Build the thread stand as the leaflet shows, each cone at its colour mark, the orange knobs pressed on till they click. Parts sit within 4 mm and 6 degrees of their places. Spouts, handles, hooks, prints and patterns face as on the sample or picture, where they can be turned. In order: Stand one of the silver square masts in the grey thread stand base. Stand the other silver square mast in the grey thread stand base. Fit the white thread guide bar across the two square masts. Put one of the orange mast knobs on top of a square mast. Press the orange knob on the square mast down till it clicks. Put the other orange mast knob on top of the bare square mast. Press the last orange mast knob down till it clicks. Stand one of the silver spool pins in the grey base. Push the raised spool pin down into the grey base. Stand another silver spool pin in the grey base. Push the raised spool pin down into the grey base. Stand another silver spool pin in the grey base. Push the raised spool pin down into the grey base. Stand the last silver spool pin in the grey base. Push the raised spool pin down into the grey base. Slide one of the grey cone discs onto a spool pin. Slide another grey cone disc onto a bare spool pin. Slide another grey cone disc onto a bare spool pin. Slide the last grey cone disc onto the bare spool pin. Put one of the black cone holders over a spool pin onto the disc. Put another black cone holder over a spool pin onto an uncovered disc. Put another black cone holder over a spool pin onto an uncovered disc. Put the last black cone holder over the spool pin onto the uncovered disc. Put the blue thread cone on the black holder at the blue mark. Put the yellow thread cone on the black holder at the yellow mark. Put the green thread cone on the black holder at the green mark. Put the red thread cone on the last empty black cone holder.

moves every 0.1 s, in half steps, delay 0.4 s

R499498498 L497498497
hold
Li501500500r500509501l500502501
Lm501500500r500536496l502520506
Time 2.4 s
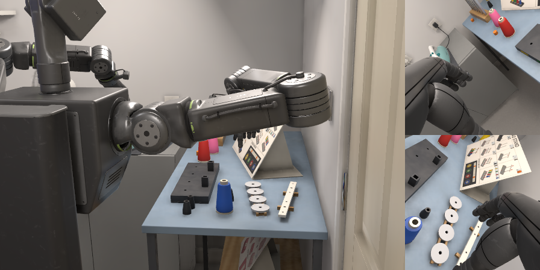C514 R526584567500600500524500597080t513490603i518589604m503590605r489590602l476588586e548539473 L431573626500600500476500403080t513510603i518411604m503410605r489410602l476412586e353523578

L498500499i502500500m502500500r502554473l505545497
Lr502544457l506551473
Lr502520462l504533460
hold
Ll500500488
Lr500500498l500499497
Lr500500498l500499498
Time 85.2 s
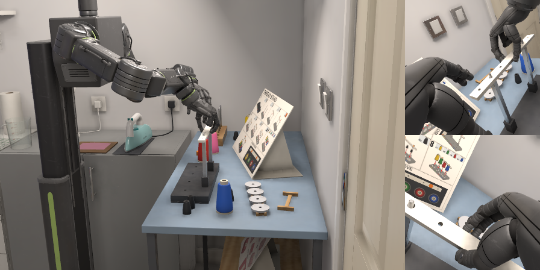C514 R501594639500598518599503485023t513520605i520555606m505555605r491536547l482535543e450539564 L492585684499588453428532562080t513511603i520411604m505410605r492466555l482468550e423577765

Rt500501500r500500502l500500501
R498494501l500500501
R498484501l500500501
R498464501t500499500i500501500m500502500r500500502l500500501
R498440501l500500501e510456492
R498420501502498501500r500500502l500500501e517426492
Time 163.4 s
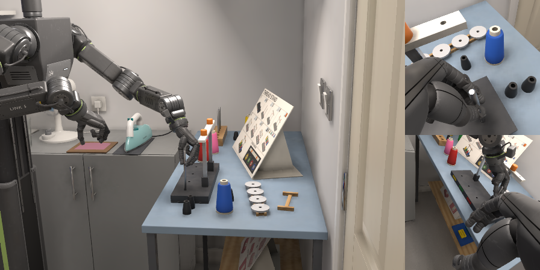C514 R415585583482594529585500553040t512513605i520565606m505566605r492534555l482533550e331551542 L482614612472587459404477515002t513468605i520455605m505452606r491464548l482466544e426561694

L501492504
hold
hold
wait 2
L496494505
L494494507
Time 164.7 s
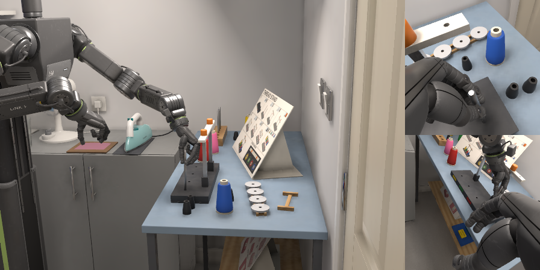C514 R415585583482594529585500553040t512513605i520565606m505566605r492534555l482533550e331551542 L482614613472587459404477515002t512468605i520455605m505452606r491464548l482466544e426561696

L496496499506500500500
L496496499508500500500
L496496499e507486489
hold
hold
R497498503
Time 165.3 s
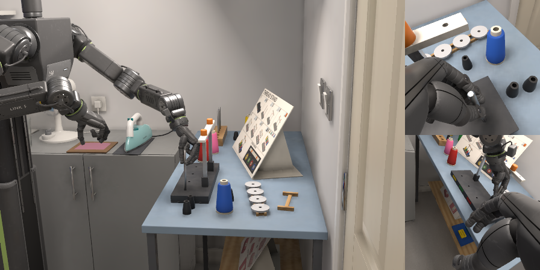C514 R415585583482594529585500553040t512513605i520565606m505566605r492534555l482533550e331551542 L482614612472588461404476515002t512468605i520455605m505452606r491464548l482466544e427560694

hold
hold
L499496504
L501494502
Le505490497
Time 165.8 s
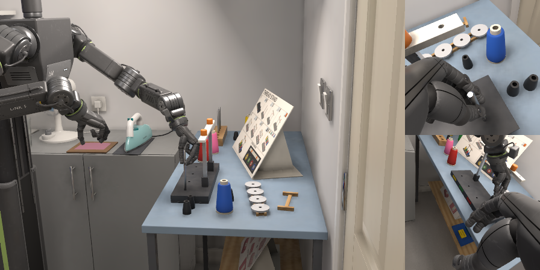C514 R414585583482594529585500553040t512513605i520565606m505566605r492534555l482533550e331551542 L482614612472589463404476514002t512468605i520455605m504452606r491464548l482466544e428559694

hold
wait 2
L497496503
hold
L497496503501500498500
L495496503501500496500
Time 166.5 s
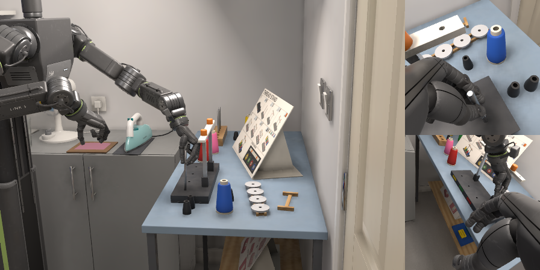C514 R414585583482594529585500553040t512513605i520565606m505566605r492534555l482533550e331551542 L482613612472589463404476514001t513468605i520455605m504452606r491464548l482466544e428558694

L495494503502500494500t502493497m500508496
L493494502502500492500
hold
hold
hold
hold
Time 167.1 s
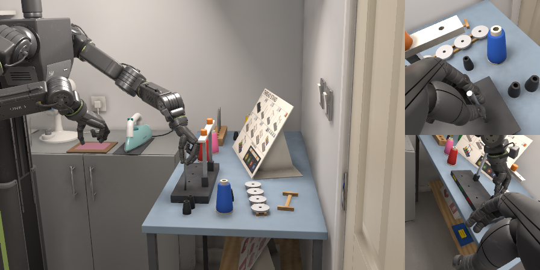C514 R414585583482594529585500553040t512513605i520565606m505566605r492534555l482533550e331551542 L482613612475590464403479514001t513468605i520455605m504452606r491464548l482466544e428558694

L499494504
L501492504
hold
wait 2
L498496501501500498500
L496496501501500496500
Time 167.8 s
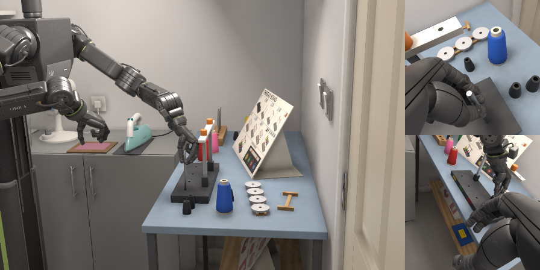C514 R414585583482594529585500553040t512513605i520565606m505566605r492534555l482533550e331551542 L482613612476590464403480514001t513468604i520455605m504452606r491464548l482466544e428558695

L496496501502500494500
L493496502502500494500
L495496503
hold
L497502503t500493498
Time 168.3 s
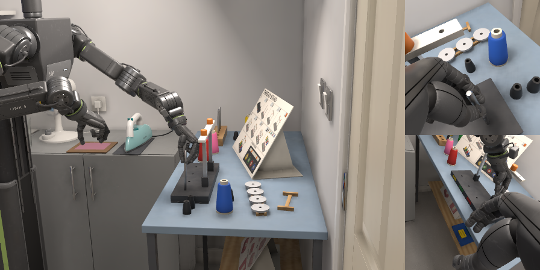C514 R414585583482594529585500553040t512513605i520565606m505566605r492534555l482533550e331551542 L482613612478591465403481514001t514468604i520455605m504452606r491464548l482466544e428558695

L497508503
hold
hold
hold
hold
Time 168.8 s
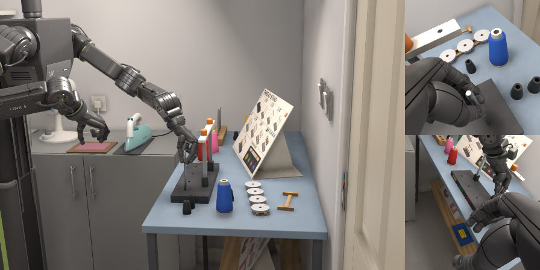C514 R414585583482594529585500553040t512513605i520565606m505566605r492534555l482533550e331551542 L482613612479591465402483514001t513468605i520455605m504453605r491464548l482466544e428559695

L498500501
L498496501
L497494503
L497490503
hold
Lt499493498
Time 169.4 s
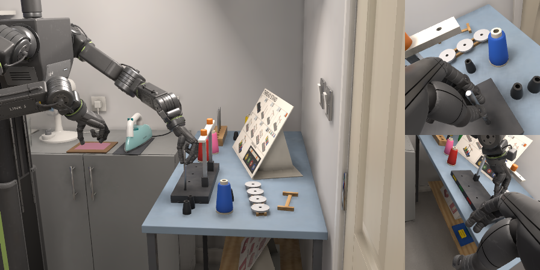C514 R414585583482594529585500553040t512513605i520565606m505566605r492534555l482533550e331551542 L482613612479591465402483514001t514468605i520456605m504453605r491464548l482466544e428559695

hold
hold
hold
L499494502
L499492502
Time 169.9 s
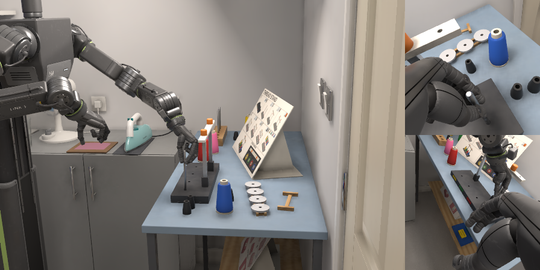C514 R414585583482594529585500553040t512513605i520565606m505566605r492534555l482533550e331551542 L482613612479591465402483514001t513468605i520455605m504453606r491464548l482466544e428559695

hold
L497492503
hold
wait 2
L493496502
L491494504
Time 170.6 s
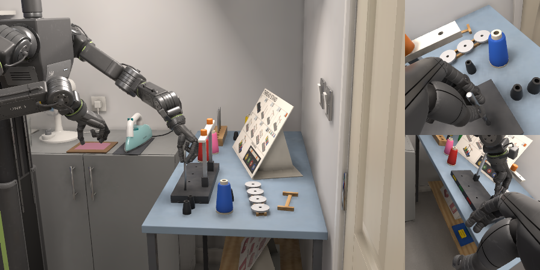C514 R414585583482594529585500553040t512513605i520565606m505566605r492534555l482533550e331551542 L482612612479591465402483514001t512468605i520455605m504453606r491464548l482466544e428559695

L489496503
L489498503
L491500502
hold
Lt501492497i499503499m501506497
hold
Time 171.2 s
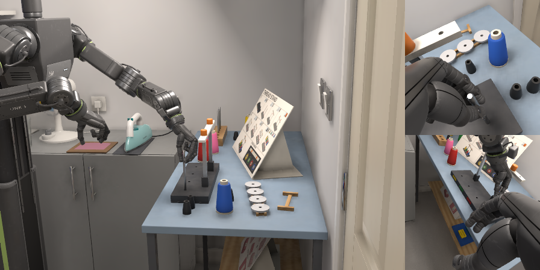C514 R414585583482594529585500553040t512513605i520565606m505566605r492534555l482533550e331551542 L481612612479591465402483513001t512468605i520456605m504453606r491464548l482466544e428559696

hold
hold
L501498502501500504500i500501499
L503500503501500511500
L506500502500500515500e508480479
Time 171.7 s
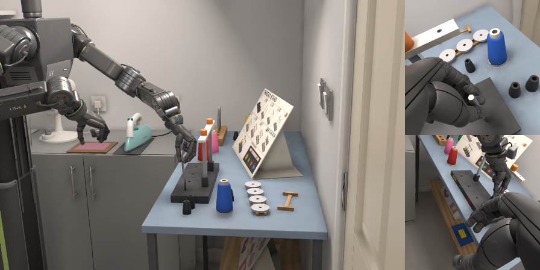C514 R414585583482594529585500553040t512513605i520565606m505566605r492534555l482533550e331551542 L480612612479592465402483514002t513469605i519457605m506453605r491464548l482466544e428559696

L506500502500500516500
hold
hold
hold
L499498504
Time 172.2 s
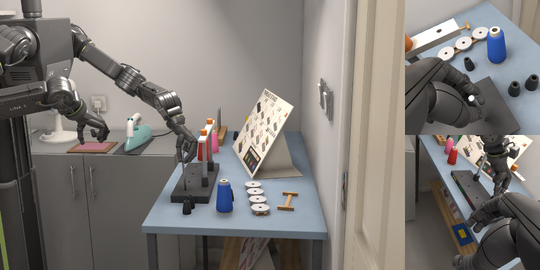C514 R414585583482594529585500553040t512513605i520565606m505566605r492534555l482533550e331551542 L481612612474590466403477513002t512470605i520457604m506453605r491464548l482466544e429557693

hold
hold
L497498503499500502500e505490497
L497498503498500506500e505486495
L499498504500500508500t502490497e506482493
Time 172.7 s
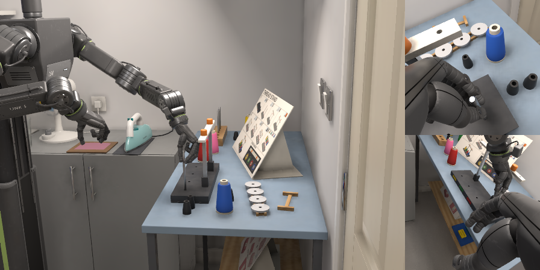C514 R414585583482594529585500553040t512513605i520565606m505566605r492534555l482533550e331551542 L482612612471589466404474513002t512469605i520457604m506453605r491464548l482466544e429556693

L499498504500500508500e505486491
Le504490493
hold
Li500500501
hold
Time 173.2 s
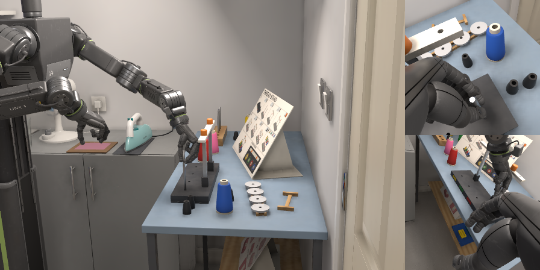C514 R414585583482594529585500553040t512513605i520565606m505566605r492534555l482533550e331551542 L481612612468588465405471514002t513469605i520457604m506452605r491464548l482466544e430554692

hold
hold
L493500504
L490500506e503496505
hold
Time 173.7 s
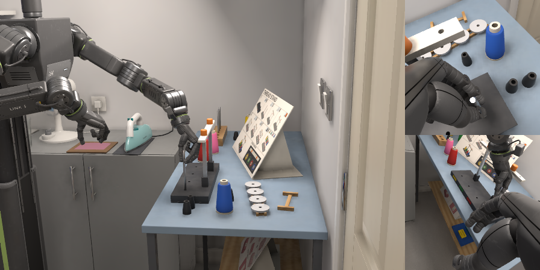C514 R414585583482594529585500553040t512513605i520565606m505566605r492534555l482533550e331551542 L482612612467588466406470513002t513469605i520456605m506452605r491464548l482466544e430553692

hold
hold
hold
R506504502501502498500
R516510502501504496500
R534524505503508490500
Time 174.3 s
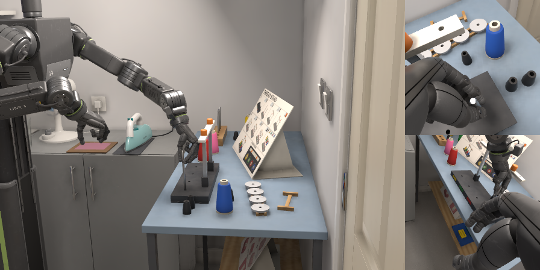C514 R414585583482594529585500553040t512513605i520565606m505566605r492534555l482533550e331551542 L481612612467588465406470513003t513469605i520456605m506452605r491464548l482466544e431553693

R550536506506514485500
R567548506508520477500
R577556507512526472500 Lt503490497i500501499m498506498
R581558508513528468500
R577558507513530466500
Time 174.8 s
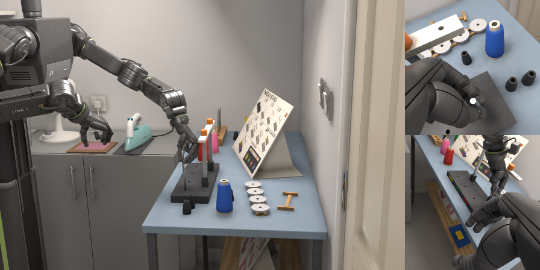C514 R419589583487594531587495550040t512513605i520565606m505566605r492534555l482533550e333553542 L481612612467588466406470513003t513469605i520456605m506452605r491464548l482466544e431553693

R573556508512532466500
R571556507512534466500
R571556507512534464500
R573556508514532464500
R579560507513532466500
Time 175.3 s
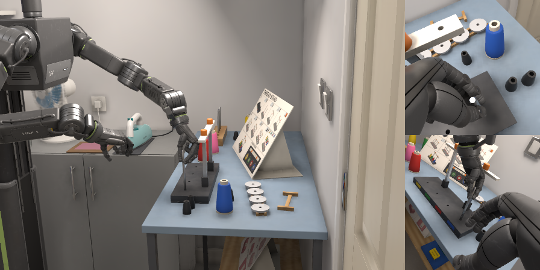C514 R436600584513591540591473532040t512513605i520565606m505566605r492534555l482533550e336567552 L481612612467588466406470513002t513469605i520456605m505451606r491464548l482466544e431553693

R583562508513532468500
R580560510510528472500
R572556510509524475500
R556542507505518483500
R538530504503512488500 Lt501492497i499502499
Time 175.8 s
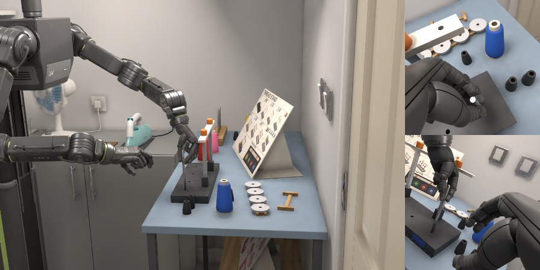C514 R453612585542580543586450508040t512513605i520565606m505566605r492534555l482533550e341581568 L481612612467588466406470513002t514468605i520456605m504451606r491464548l482466544e431553693

R522516504
R508506502501504496500
R501500502
hold
hold
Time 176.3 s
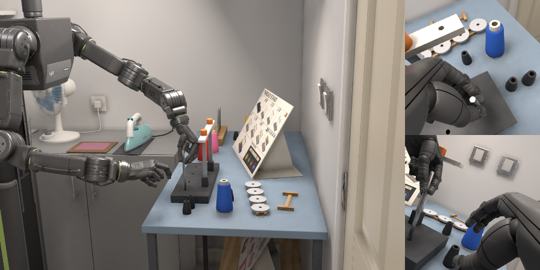C514 R465620586556572540580440496040t512513605i520565606m505566605r492534555l482533550e351588581 L481612612467588466406470513002t513469604i520456605m504451606r491464548l482466544e431553693

hold
L498500501t500496499i500501500m500503499
Lt500499500i500499500m500500501e503494497
Lt500501500m500499500
L499500504t500502500i500498500m500498500
L499496512t500502500i500497500m500497500
L500490523t500503500i500497500m500497500
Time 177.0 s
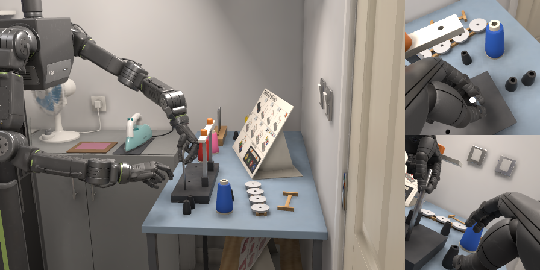C514 R465621586557572540580440495040t512513605i520565606m505566605r492534555l482533550e351589582 L481612612467588466406470514003t513469605i520456605m504451606r491464548l482466544e431553693

L503482540t500508499i500490500m500492499r500501502l500501502
L505476557501502498500t500507500m500494499r500502503l501502502
L499470564503504488500i500492500m501496499r500501502l501502503
L489466563508508479500r500500502
L476466549512512470500t500501500r500500502
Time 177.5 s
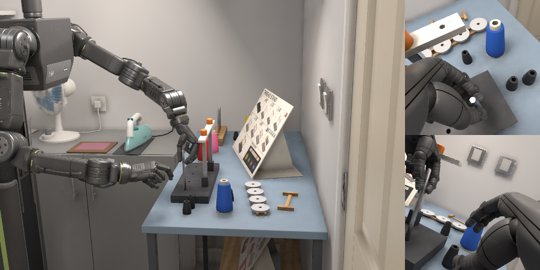C514 R465621586557572540580440495040t512513605i520565606m505566605r492534555l482533550e351589582 L481612615467588466406470513012t513473605i520450605m504447606r491465549l482466544e432553696

L464466532513514466500l500500502e507486556
L460468510515516463500r500500502
L460470493516516463500
L467474476517516461500r500500502l500500501
L477476463517516461500
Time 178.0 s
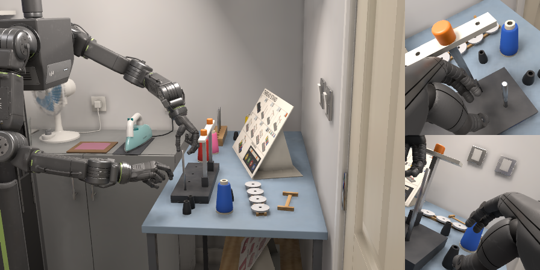C514 R465621586557572540580440495040t512513605i520565606m505566605r492534555l482533550e351589582 L480606625477593471403481517023t513478605i520443605m505443605r492466552l482468547e434552711

L491482456516516463500l500499501
L501488452513514466500r500500501
L507496460511512474500
L506502471507508483500
L504504485503504490500
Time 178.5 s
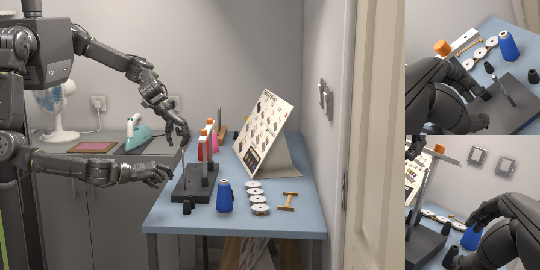C514 R465621586557572540580440495040t512513605i520565606m505566605r492534555l482533550e351589582 L474601622500599484404505527023t513479604i520442605m505443605r492466555l482468549e435550709

hold
hold
hold
hold
hold
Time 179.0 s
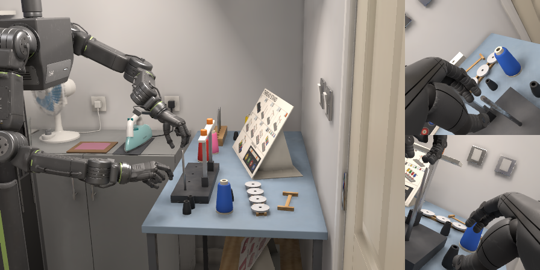C514 R465621586557572540580440495040t512513605i520565606m505566605r492534555l482533550e351589582 L476601616514598490407517534023t513479604i520442605m505443605r492466555l482467550e434550703

hold
hold
L499500504
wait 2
L496502505
L496504507502500499500
L496508507
L498512508
L499516504
L500518500i500500501
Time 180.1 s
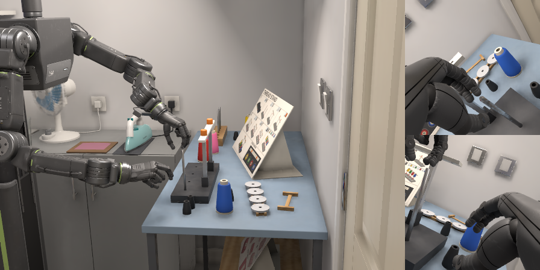C514 R465621586557572540580440495040t512513605i520565606m505566605r492534555l482533550e351589582 L476601616514598489407517534023t513479604i520442605m505443605r492466555l482467550e434550703

L503524497
L505528495
L505530495
L503530497e495506486
L500528500
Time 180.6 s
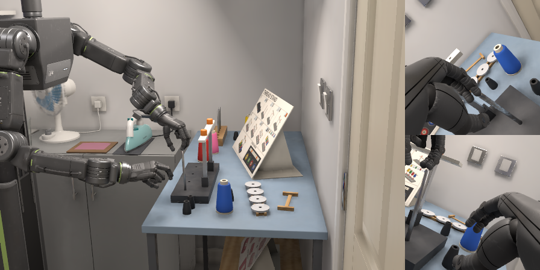C514 R465620586557572540579439495040t512513605i520565606m505566605r492534555l482533550e351588582 L476604616515598490408518534024t513479604i520442605m505443605r492466555l482467550e434551702

L499524502
Li500502500
L499520504
L499512502i500504500
L499500502
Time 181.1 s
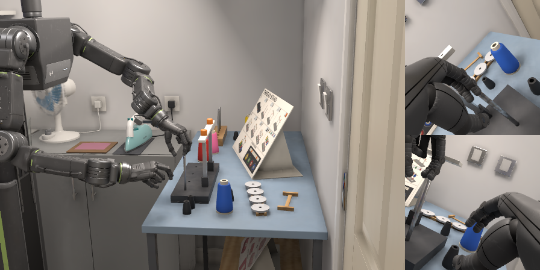C514 R465620586557572540579439495040t512513605i520565606m505566605r492534555l482533550e351589582 L477607615516598490408519534024t513479604i520441606m505443605r492466555l482467550e433552700

L499490502i500505500
L499482504
L497482503i499503499
Li499500500
Li500498500
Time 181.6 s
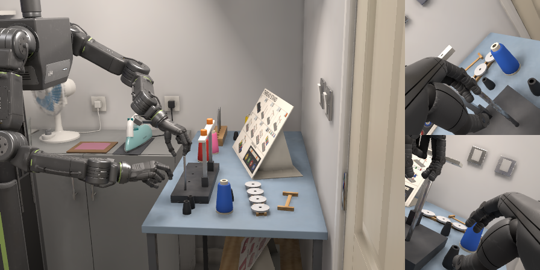C514 R465621586557572540580440495040t512513605i520565606m505566605r492534555l482533550e352589582 L477607615516598490408519534024t513479604i520441606m505443605r492466555l482467550e433552701

hold
hold
Li500499500
R493496502 L498492501
R482494503498496501500 L497482503498500499500
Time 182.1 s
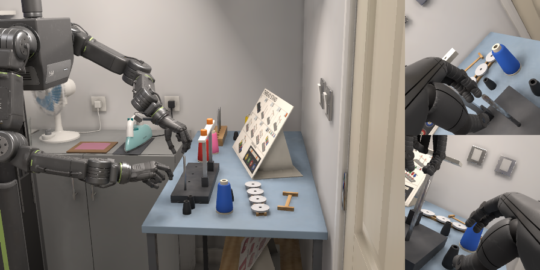C514 R465621586557572540579440495040t512513605i520565606m505566605r492534555l482533550e351589582 L477605615515598490408517534023t513479605i520444605m505443605r492466555l482467550e434551701

R462488502497492503500 L494466515496498499500
R439480502496486505500 L489450532494494498500e512484539
R413474501496478507500 L483448560491486495500e511488565
R390466499493468511500 L474458593488480492500e503498594
R380462500490462514500 L467476620484472491500e489514613
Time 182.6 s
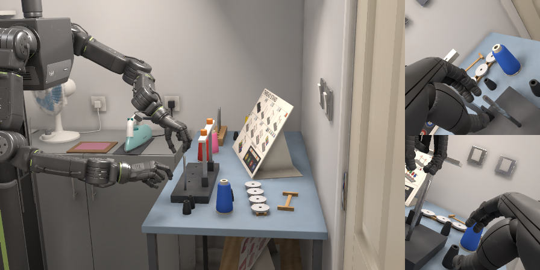C514 R464620586556572540580440496040t512513605i520565606m505566605r492534555l482533550e349588581 L477603615515598490408518534023t513479605i520442605m505443605r492466555l482467550e434551702

R380460500489456516500 L460494636480466488500e472528623
R384464501489454516500 L459508640477462487500e460534622
R388464500491452516500 L458514638475460487500e450534615
R398468501491456516500 L460512615476464489500e419572598
R416474502494462513500 L465510596482470491500e389602573
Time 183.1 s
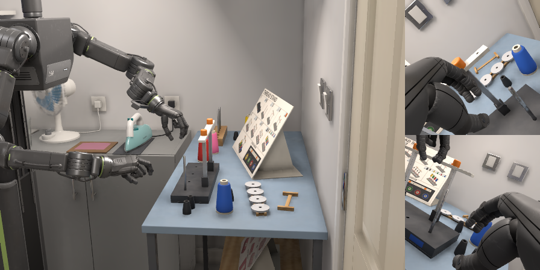C514 R444615586544578545583446514040t513513605i520565606m505566605r492534555l482533550e333580569 L473595630521597484405524521023t513479605i520442605m505443605r492466555l482467550e434551721

R431480502495470511500 L474508580486474492500e384602553
R440482500495474509500 L478506573490476491500e396580540
R434480500495474509500 L477504577488474490500e404558540
R413474501493468511500 L469504591484470489500e394550547
R396468500492466512500 L459502609479464486500e372546556
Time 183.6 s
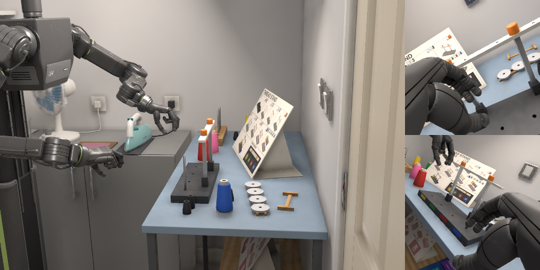C514 R423609586521584550580456541040t513513605i520565606m505566605r492534555l482533550e324569559 L466597654533591475405532493024t513479605i520442605m505443605r492466556l482467550e417566739

R389466503492466512500 L453502626477460485500e355538560
R402470502495472511500 L448504635477458485500e347524559
R425476502496480507500 L449506639477460485500e343508558
R452484501 L454506637481464486500e349492552
R475492501499494502500 L459506626484472489500e361482545
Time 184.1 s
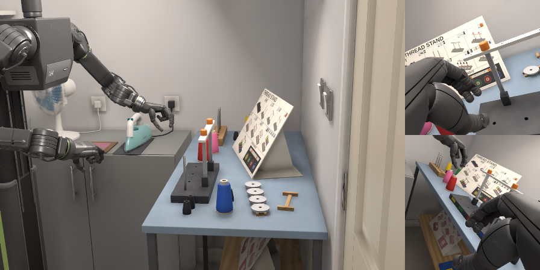C514 R406604585505587548573464558040t513513605i520565606m505566605r492534555l482533550e316559554 L461597671544586473411536470024t513479605i520442605m505443605r492466556l482467550e394576750

L466504607489478493500e387476535
L474504580493484494500
L484502552
L490502528499494498500
hold
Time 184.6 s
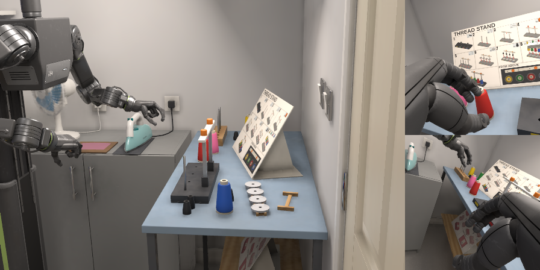C514 R394600585496588546567468567040t513513605i520565606m505566605r492534555l482533550e310554555 L452598698557578473425536445024t513479605i520442605m505443605r492466556l482467550e365575761

hold
L499500502
hold
hold
hold
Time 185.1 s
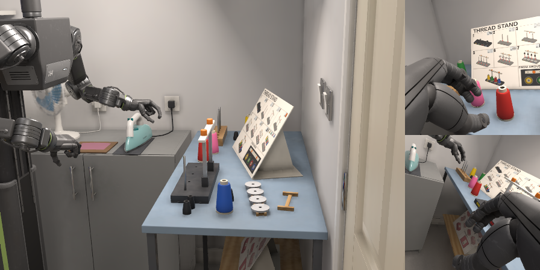C514 R394600585496588547567468567040t513513605i520565606m505566605r492534555l482533550e311554554 L449598706560576475429537440024t513479605i520442605m505443605r492466556l482467550e360572763

hold
R502500501 L500502500
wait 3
L499500502
B504500500
B512500500
B522500500
B532500500
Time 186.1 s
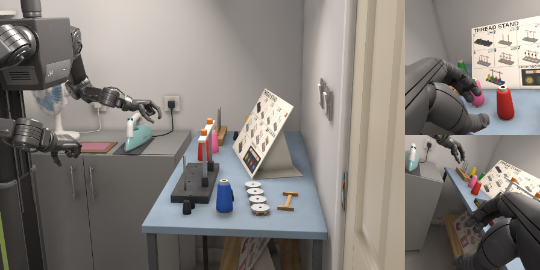C514 R394600585496588547567468567040t513513605i520565606m505566605r492534555l482533550e311554554 L449598706560576475429537440024t513479605i520442605m505443605r492466556l482467550e360572763

B541500500
B548500500
B554500500
B558500500
B561500500
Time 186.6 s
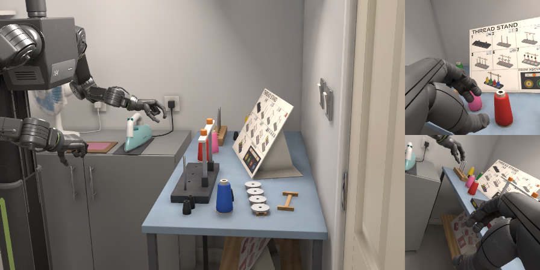C514 R404600584496588547567468567040t513513605i520565606m505566605r492534555l482533550e324554552 L459598705561575475429537440024t513479605i520442605m505443605r492466556l482467550e373572761

B562500500
B561500500
R500500500 B559500500
B555500500
B550500500
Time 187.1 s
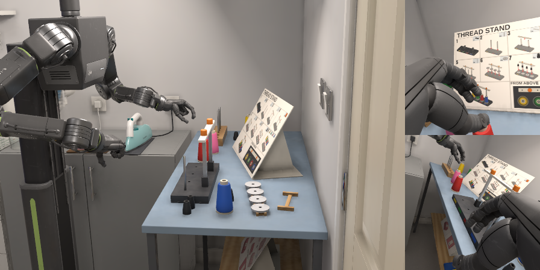C514 R435600580496588547567468567040t513513605i520565606m505566605r492534555l482533550e355554548 L490598701560576475429537440024t513479605i520442605m505443605r492466556l482467550e404572757

B543500500
B534500500
B525500500
B515500500
hold
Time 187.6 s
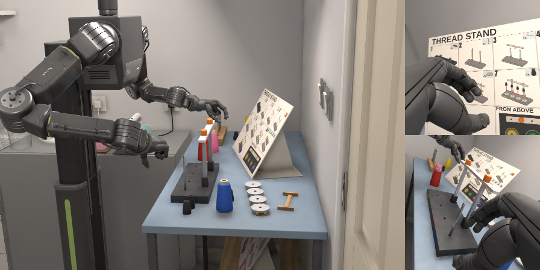C514 R465600576495588547567468567040t513513605i520565606m505566605r492534555l482533550e384554545 L521598697560576475429536440024t513479605i520442605m505443605r492466556l482467550e433572753

hold
hold
hold
hold
hold
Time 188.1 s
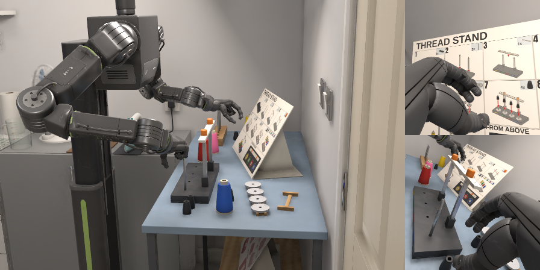C514 R474600574495588547567468567040t513513605i520565606m505566605r492534555l482533550e391554544 L530598696560576475429536440024t513479605i520442605m505443605r492466556l482467550e440572753

hold
hold
hold
L495502511498498499500
L491504525498496499500
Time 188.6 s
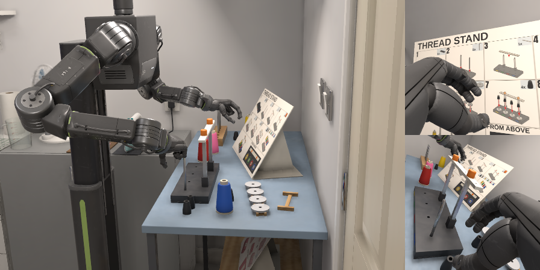C514 R474600574496588547567468567040t513513605i520565606m505566605r492534555l482533550e391554544 L530598696560576475429537440024t513479605i520442605m505443605r492466556l482467550e440572752

L484508552497492497500
L475512576493488496500
L465512603489482493500e453430551
L458510621484474491500e448418554
L453508632482468489500e442418544
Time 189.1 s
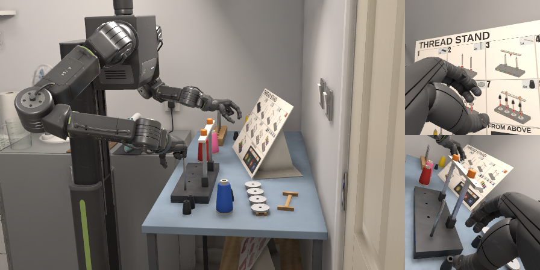C514 R474600574496588547567468567040t513513605i520565606m505566605r492534555l482533550e391554544 L529599699561575475430536438024t513479605i520442605m505443605r492466556l482467550e438570754

L454508637478464488500e438426530
L454510635477460485500
L456514631477458485500e408474479
L453520626477456485500e387506442
L449528625477456485500e379530413
